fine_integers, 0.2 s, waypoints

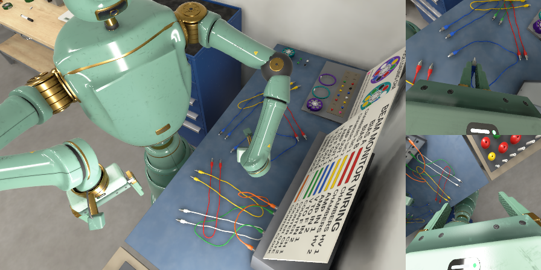R 419 -224 405, 0 0 -100, 0 -100 0, 110. L 363 247 107, -53 41 -75, 60 80 1, 10. Base. Camera 749 -115 993, -52 23 -82, 55 83 -11
41932,-22357,40535,31414,2,-19,11000,36274,24681,10719,-7682,-23140,-3061,1043,0,0,0

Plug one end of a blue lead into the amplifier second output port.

41913,-22340,40546,31416,1,-9,11000,36982,24868,10778,-9622,-22539,-3793,0,-2,0,0
